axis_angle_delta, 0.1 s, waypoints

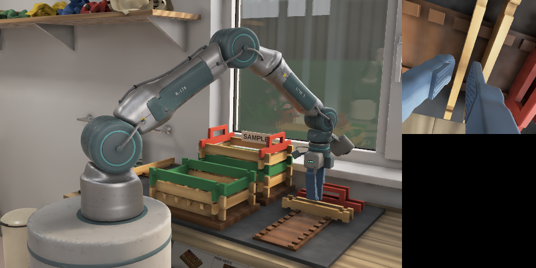R 683 -73 78, 0 0 -100, 94 33 1, 20. Base. Camera -356 -987 526, 54 82 -18, 84 -55 1

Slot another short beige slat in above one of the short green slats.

position: 0.0 0.0 -0.6; rotation: 0.23 -0.03 0.97 0.9
base: 0.1 0.0 0.0
